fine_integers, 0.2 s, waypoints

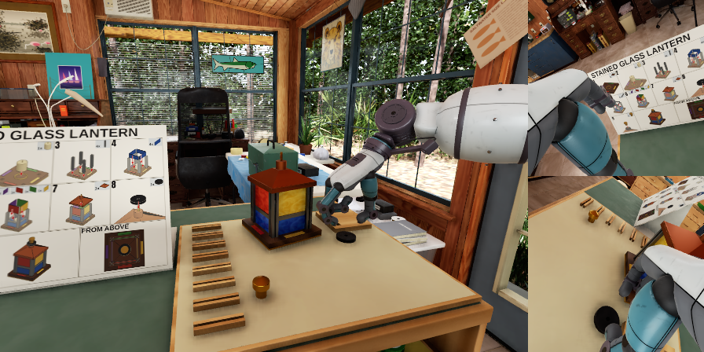R 682 -459 47, 1 2 -100, 34 94 2, 29, tips 24 24 134, 24 93 135, 8 54 93. L 740 171 348, 0 0 -100, -100 0 0, 119, tips 22 14 152, 30 -130 154, 6 -130 154. Base. Camera 319 20 311, 79 -55 -26, -57 -82 0
68163,-45861,4693,5493,30893,324,2890,2418,2405,13366,2441,9251,13496,838,5419,9307,73953,17108,34790,22214,-22207,-1,11900,2150,1358,15193,2991,-12960,15360,582,-13014,15447,0,0,0

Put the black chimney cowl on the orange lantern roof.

68145,-45882,3215,5495,30901,323,2950,2471,2409,13349,2415,9266,13499,916,5417,9285,73871,17040,34785,22213,-22210,-2,11900,2150,1358,15193,2991,-12960,15360,582,-13014,15447,2,-1,5
